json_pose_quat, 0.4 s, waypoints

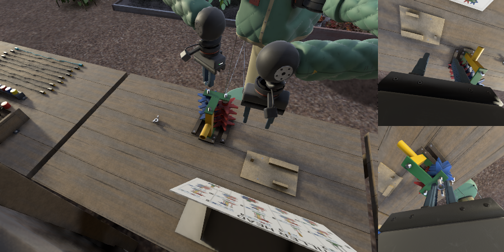R 739 164 219, 0 0 -100, -14 -99 0, 19. L 782 400 221, 0 0 -100, 38 -92 0, 56. Camera 1178 544 698, -40 -47 -79, -71 70 -6
{"right": {"position": [0.739, 0.164, 0.219], "rotation": [0.001, 0.997, -0.071, 0.000], "gripper": 0.019}, "left": {"position": [0.782, 0.400, 0.221], "rotation": [0.000, 0.981, 0.195, -0.001], "gripper": 0.056}}

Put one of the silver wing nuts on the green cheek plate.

{"right": {"position": [0.738, 0.165, 0.215], "rotation": [0.001, 0.998, -0.071, 0.000], "gripper": 0.000}, "left": {"position": [0.783, 0.405, 0.221], "rotation": [-0.001, 0.981, 0.195, 0.000]}}
